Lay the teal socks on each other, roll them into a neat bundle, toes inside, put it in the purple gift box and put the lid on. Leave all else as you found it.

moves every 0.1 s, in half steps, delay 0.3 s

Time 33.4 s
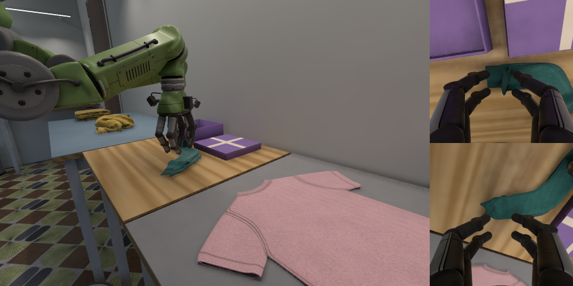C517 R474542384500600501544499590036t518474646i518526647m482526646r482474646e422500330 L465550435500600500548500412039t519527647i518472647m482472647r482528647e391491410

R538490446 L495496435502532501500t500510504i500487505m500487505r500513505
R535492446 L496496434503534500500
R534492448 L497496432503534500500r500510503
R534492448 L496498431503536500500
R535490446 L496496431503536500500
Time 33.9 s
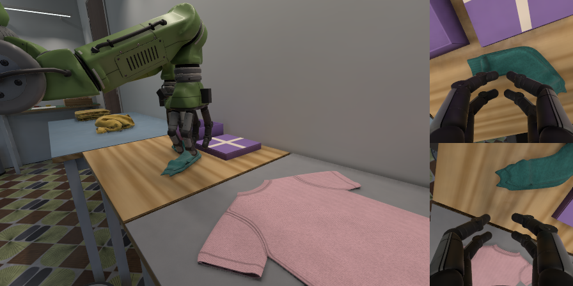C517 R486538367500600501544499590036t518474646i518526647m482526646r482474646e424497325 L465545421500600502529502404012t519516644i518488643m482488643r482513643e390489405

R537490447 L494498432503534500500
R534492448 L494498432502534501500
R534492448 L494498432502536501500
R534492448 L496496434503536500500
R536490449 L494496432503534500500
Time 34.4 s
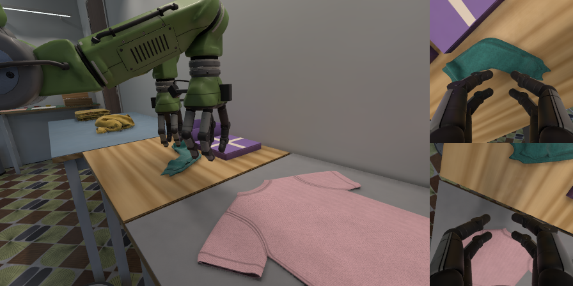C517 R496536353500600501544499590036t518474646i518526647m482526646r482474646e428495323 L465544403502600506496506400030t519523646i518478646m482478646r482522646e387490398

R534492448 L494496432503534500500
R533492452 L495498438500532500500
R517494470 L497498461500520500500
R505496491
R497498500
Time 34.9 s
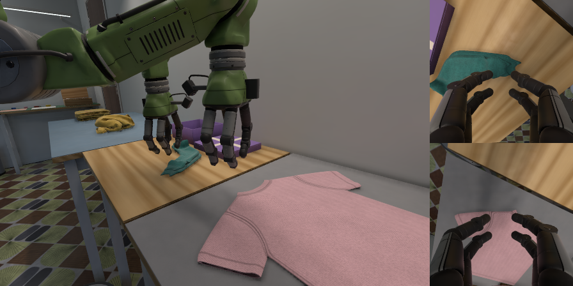C517 R506534339500600501544499590036t518474646i518526647m482526646r482474646e434493321 L464544385503600508464509407030t519523646i518477646m482478646r482522646e386489393

hold
hold
hold
Re502492501 L508528515497494500500i500501500m500501500
L517556530493490502500t500492497i500512496m500512496r500488496
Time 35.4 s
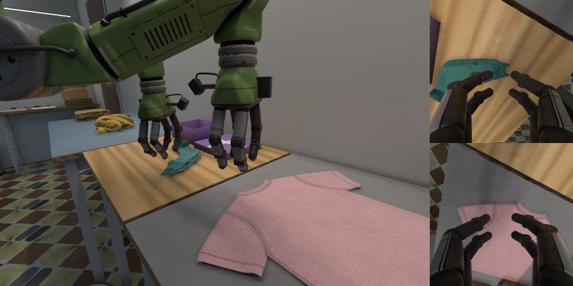C517 R508534335500600501544499590036t518474646i518526647m482526646r482474646e435492320 L464543380504600508456509411030t519523646i518477646m482478646r482522646e386489391

L515564529495490503500t500498500i500502500m500502500r500499500
L509554518497494500500t500496499i500506498m500506498r500494498
L502534510t500487496i500518493m500518493r500482493
L500512506t500498501i500502501m500502501r500498501
L500498506t500500502i500499503m500499503r500501503
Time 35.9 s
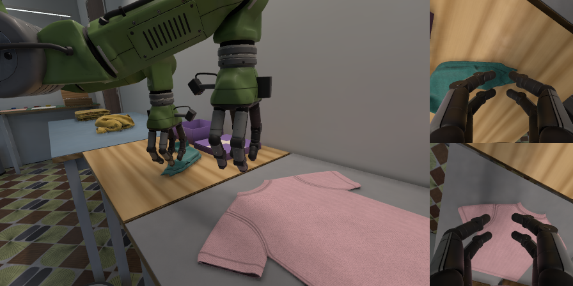C517 R508534335500600501544500590036t518474646i518526647m482526646r482474646e435492320 L467553384501600505461505408019t519519645i518484644m482484644r482516644e389491393

L500498506t500502503i500495505m500496505r500504505
L500500506t500498501i500501502
L500500506t500496500i500504500m500504500r500496500
L500500506t500495500i500505500m500505500r500495500
L499500507t500495500i500505500m500505500r500495500
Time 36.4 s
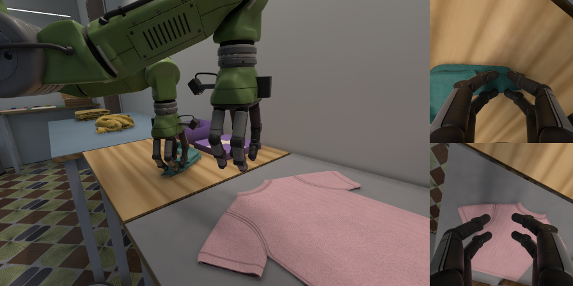C517 R508534335500600501544499590036t518474646i518526647m482526646r482474646e435492320 L468557386502600505462505408012t519515646i518487646m482487646r482513646e390492393

L499498507t500496500i500504500m500505500r500495500
L499496507497500500500t500495500i500505500m500505500r500495500
L501478511488500505500t500495500i500505500m500505500r500495500
L504460517478500510500t500495500i500505500m500506500r500494500
L508456525473500511500t500494499i500506499r500493499
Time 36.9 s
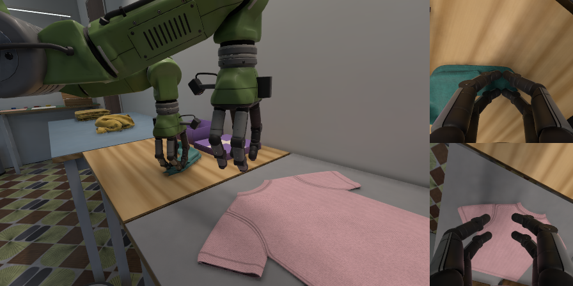C517 R508534335500600501544499590036t518474646i518526647m482526646r482474646e435492320 L468557387502600505462505408000t519509646i518493647m482493647r482508647e390492394

L509466529471500512500t500494497i500509496m500509496r500490496
L511478533471500512500t500480489i500529483m500529482r500471482
L513488537471500512500t499469479i500543467m500543466r500457466
L512504539471500512500t500496498i500505497m500505497r500495497
L513514537474500509500t500495498i500508496m500507496r500492496
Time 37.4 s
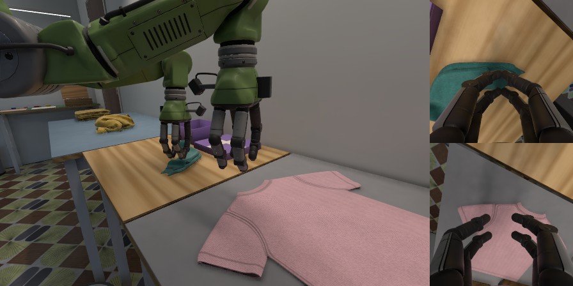C517 R508534335500600501544499590036t518474646i518526647m482526646r482474646e435492320 L470549392494599486462485409000t519506648i518494648m482494649r482506649e396487399

L510526535481500507500t500494497i500510495m500510495r500490495
L508532531486500504500t500490494i500516491m500515491r500484491
L505522522497500500500t500497496i500508494m500507494r500493494
L501506514508498496500t500511499i500492498m500492498r500508498
L501498508514498493500t500519500i500482500m500482500r500519500
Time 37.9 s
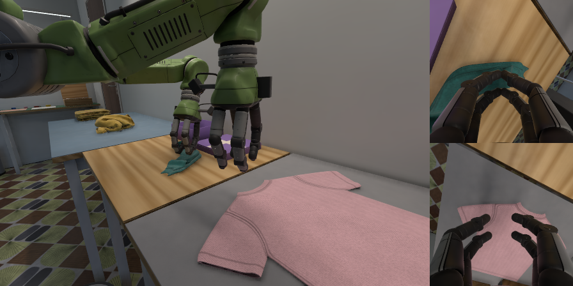C517 R508534335500600501544499590036t518474646i518526647m482526646r482474646e435492320 L474551401484592463465460415000t519505647i518494648m482494648r482506648e408482409

L499496507514500493500i500481501m500482501
L501496508514500493500
L502496507514500493500i500494500
L502496507514500493500
L500494506515500495500i500501500
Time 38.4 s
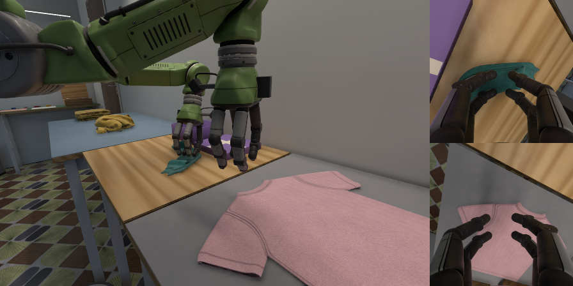C517 R508534335500600501544499590036t518474646i518526647m482526646r482474646e435492320 L475554405487594467465465413024t519521646i518481646m482481646r482519646e409482409

L499484504519500493500i500501500
L497472500523500491500
L494464492527500489500
L490462481529500488500
L482466459527500489500m500501500
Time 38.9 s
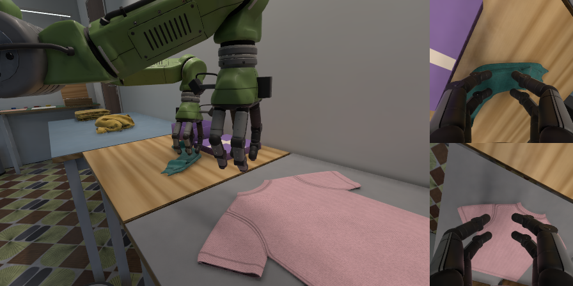C517 R508534335500600501544500590036t518474646i518526647m482526646r482474646e435492320 L476552407492598481463479409032t519524646i518476646m482476647r482524647e405484406

L477474444525500489500
L484486460515500495500
L492496485
hold
L497502503500500500500
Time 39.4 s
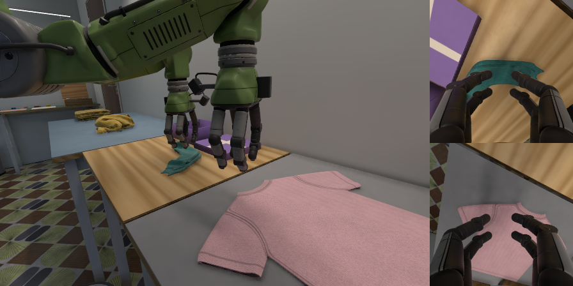C517 R508534335500600501544500590036t518474646i518526647m482526646r482474646e435492320 L473544400503600505462506408032t519524646i518476646m482476646r482524647e394487397

hold
L497498500
hold
hold
L482502472500502500500
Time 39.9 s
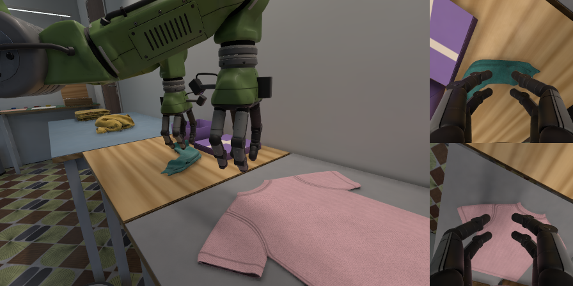C517 R508534335500600500544500590036t518474646i518526647m482526646r482474646e435492320 L473544398504600508462509408032t519524646i518476646m482476646r482524647e393487396

L468506444499504502500
L460506432499506502500
L464504438
L476504461500502500500
hold
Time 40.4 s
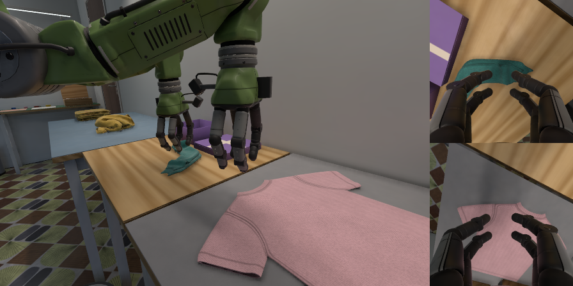C517 R508534335500600501544500590036t518474646i518526647m482526646r482474646e435492320 L470544392503600508461509408032t519524646i518476646m482476646r482524647e391488395

hold
hold
hold
hold
L508524515498498499500
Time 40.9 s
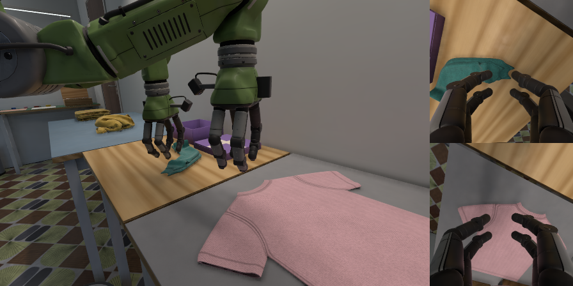C517 R508534335500600501544499590036t518474646i518526647m482526646r482474646e435492320 L465545384503600508459509409032t519524646i518476646m482476646r482524647e387489392

L517550530498494499500
L515558529
L510546516500498500500t500498501i500502500m500502500r500497500
L504526508t500496501i500505500m500505500r500495500
L499508507501500498500r500495500
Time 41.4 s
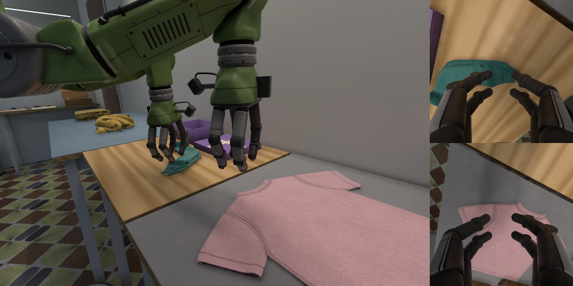C517 R508534335500600501544499590036t518474646i518526647m482526646r482474646e435492320 L467550386503600507461508408032t519524646i518476646m482476646r482524647e389491393

L498500506503500497500t500494500i500505500m500505500r500495500
L499500504503500497500t500494500i500505500m500505500r500495500
L500500506503500497500t500494500i500505500m500505500r500495500
L500498506t500494500i500505500m500505500r500495500
L500498506503500500500t500494500i500505500m500505500r500495500
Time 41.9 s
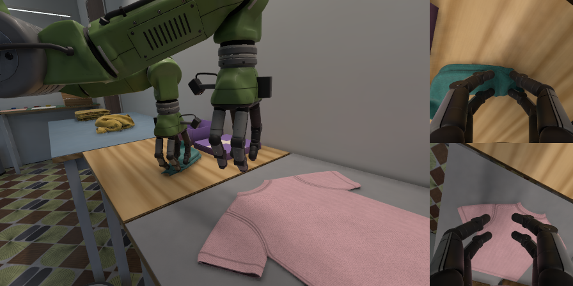C517 R508534335500600501544499590036t518474646i518526647m482526646r482474646e435492320 L469557389503600508462509408023t519520647i518481646m482481646r482519647e390492394

L500500506504500498500t500494500i500505500m500505500r500495500
L500500506t500494500i500505500m500505500r500494500
L498498506503500500500t500494500i500505500m500505500r500494500
L499498507503500500500t500494500i500505500m500505500r500494500
L500500506503500497500t500493499i500506499m500506499r500494499
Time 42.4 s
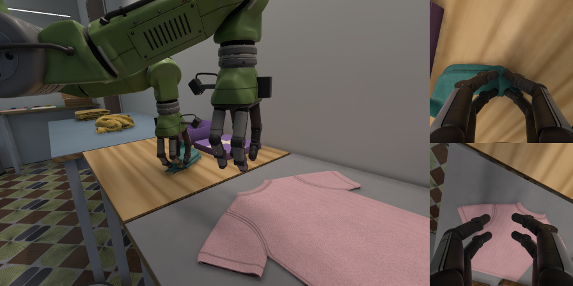C517 R508534335500600501544500590036t518474646i518526647m482526646r482474646e435492320 L470557391504599511462512408007t519510647i518488647m482488647r482513647e390492394

Li500507499m500507499r500493499
Lt500497499i500504499m500507499r500492499
Lt500497498m500508499r500497499
Lt500488494i500515493m500514493r500486493
L497498500499500502500t500475486i500533480m500532480r500468480
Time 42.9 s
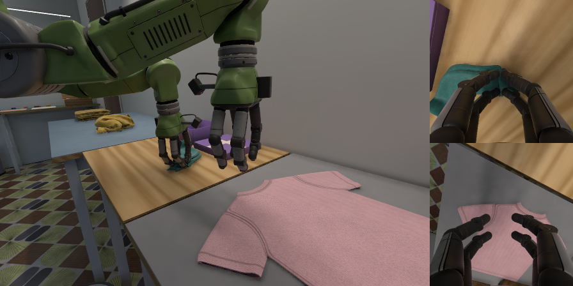C517 R508534335500600501544499590036t518474646i518526647m482526646r482474646e435492320 L470557392506599513462514408001t519506648i518489648m482491648r482509648e390493394

L497486503492500504500t500465476i500546464m500544463r500454463
L500472506486500507500t500463473i500549460m500547460r500452459
L502466507484500507500
L502466507485500505500
L497482503489500504500m500546462r500454461
Lr500458464
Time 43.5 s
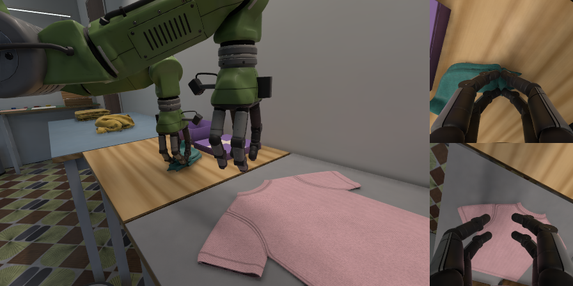C517 R508534335500600501544499590036t518474646i518526647m482526646r482474646e435492320 L470554392503600508462508408000t519505648i518490648m482493648r482507648e391491395

hold
L497498500
hold
L499496502499500502500m500545461
L502492513489500504500
